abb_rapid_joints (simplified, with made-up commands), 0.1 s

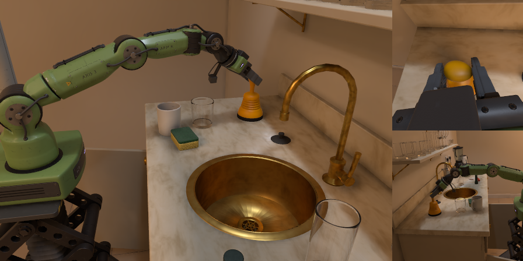R joints -16 63 -2 33 -2 33 2, 731 196 150, 75 20 -63, 27 -96 0, 44. Torso joints 203. Camera 362 -807 468, 14 88 -45, 99 -16 -1
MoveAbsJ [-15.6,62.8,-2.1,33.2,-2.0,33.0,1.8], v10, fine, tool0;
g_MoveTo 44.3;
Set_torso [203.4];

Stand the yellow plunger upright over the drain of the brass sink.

MoveAbsJ [-15.5,62.5,-2.0,33.4,-2.1,32.8,1.8], v20, fine, tool0;
g_MoveTo 34.5;
